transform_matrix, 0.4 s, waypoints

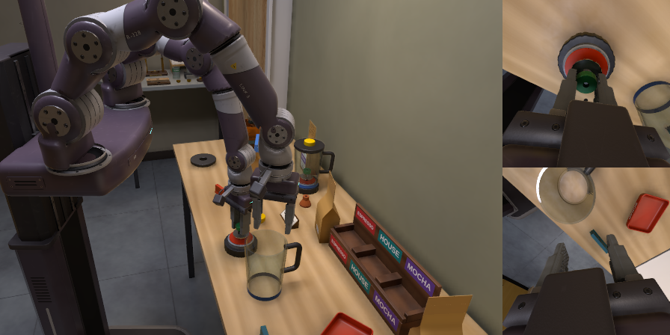R 470 -232 250, 0 0 -100, 96 -27 0, 58. L 397 0 75, 0 0 -100, 64 -77 0, 29. Base. Camera 405 -928 746, 2 89 -46, 100 -2 1
right matrix: 0.269 0.963 -0.003 0.470 0.963 -0.269 0.001 -0.232 0.000 -0.003 -1.000 0.250; gripper: 0.058
left matrix: 0.770 0.638 -0.002 0.397 0.638 -0.770 -0.004 0.000 -0.004 0.001 -1.000 0.075; gripper: 0.029
base: 0.000 0.000 0.000

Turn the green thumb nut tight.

right matrix: 0.274 0.962 -0.004 0.471 0.962 -0.274 0.001 -0.232 0.000 -0.004 -1.000 0.250
left matrix: 0.961 -0.275 0.001 0.400 -0.275 -0.961 -0.003 -0.001 0.002 0.003 -1.000 0.073; gripper: 0.001
base: 0.000 -0.001 0.000
